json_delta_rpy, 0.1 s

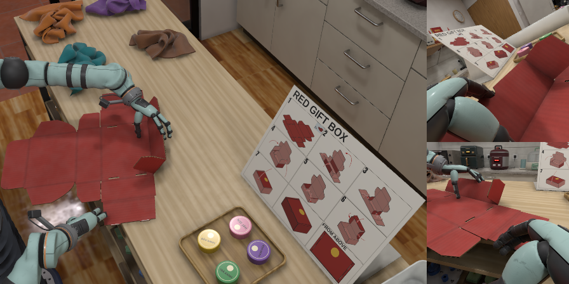R 364 -161 865, 10 70 -70, 99 -11 3, 52, tips 12 7 104, 18 72 105, 3 72 105. L 635 1 878, -6 -47 -88, -58 73 -35, 81, tips 16 12 101, 17 -80 106, 4 -90 105. Base. Camera 306 -921 1897, 34 59 -74, 87 -50 0

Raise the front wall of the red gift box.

{"right": {"position": {"x": 3.4, "y": -2.0, "z": 1.0}}, "left": {"position": {"x": 0.0, "y": 0.3, "z": 2.0}, "grip": 0.85, "index": {"index_x": -0.1, "index_y": 1.3, "index_z": -0.2}}}
